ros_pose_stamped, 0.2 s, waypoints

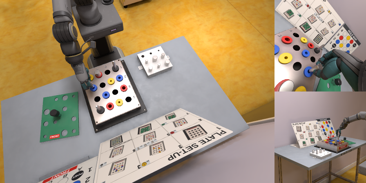R 598 -119 116, 0 0 -100, 98 -21 0, 14, tips 13 26 104, 18 52 105, 3 52 105. Base. Camera 925 -18 660, -35 13 -93, 39 92 -1
pose: {position: {x: 0.5981, y: -0.1187, z: 0.1155}, orientation: {x: -0.778, y: -0.628, z: -0.002, w: 0.001}}
gripper: {position: 0.0136}
thumb: {thumb_x: 0.0127, thumb_y: 0.0259, thumb_z: 0.1041}
index: {index_x: 0.0183, index_y: 0.0523, index_z: 0.1052}
middle: {middle_x: 0.0033, middle_y: 0.0518, middle_z: 0.1048}
base: {forward: 0.0000, left: 0.0000, turn_left: 0.000}

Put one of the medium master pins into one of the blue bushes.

pose: {position: {x: 0.5979, y: -0.1193, z: 0.1042}, orientation: {x: -0.778, y: -0.628, z: -0.002, w: 0.001}}
gripper: {position: 0.0001}
thumb: {thumb_x: 0.0137, thumb_y: 0.0343, thumb_z: 0.1016}
index: {index_x: 0.0178, index_y: 0.0463, index_z: 0.1032}
middle: {middle_x: 0.0034, middle_y: 0.0500, middle_z: 0.1040}
base: {forward: -0.0001, left: -0.0001, turn_left: 0.000}
